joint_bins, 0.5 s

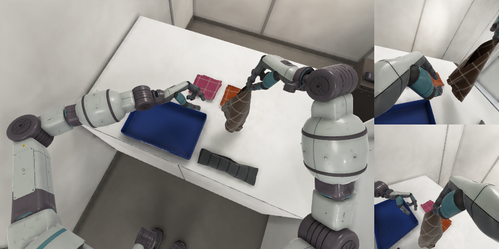R joints 109 34 -47 81 92 -79 14, 841 -83 1212, -18 39 -90, 80 59 9, 0, tips 18 48 153, 25 62 154, 9 56 78. L joints 98 57 -76 106 75 -21 68, 798 92 999, 5 -85 -53, -100 0 -9, 13, tips 21 -35 153, 23 -82 155, 9 -54 92. Torso joints 404. Base. Camera 404 -83 1847, 30 20 -93, 45 -89 -4

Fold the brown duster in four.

128 128 128 128 128 128 128 0 128 128 128 128 128 128 128 128 128 128 128 128 128 128 128 128 29 128 128 128 128 128 128 128 128 128 128 128 128 128
